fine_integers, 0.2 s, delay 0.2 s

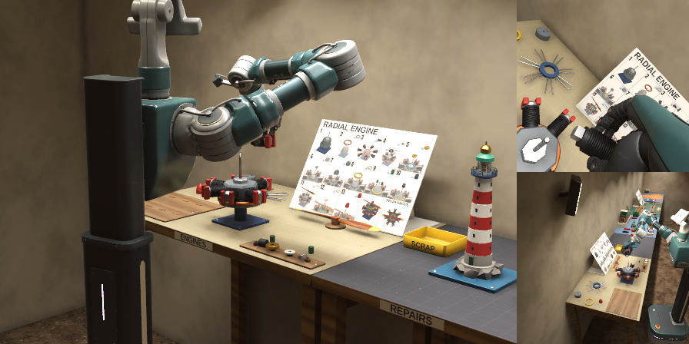R 484 -42 1049, 0 -1 -100, 100 -6 0, 28, tips 15 24 124, 24 67 126, 6 68 125, -10 43 56, -22 42 51. Base. Camera -1358 -1100 1433, 84 49 -22, 50 -86 0
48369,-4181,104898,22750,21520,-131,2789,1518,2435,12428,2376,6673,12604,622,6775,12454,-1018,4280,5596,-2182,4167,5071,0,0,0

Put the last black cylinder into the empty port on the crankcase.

50439,-6457,98299,18526,25272,-144,1315,1798,4462,11910,2208,5391,12265,631,6024,12166,-1056,4231,5574,-2139,4167,5060,1,-7,-2
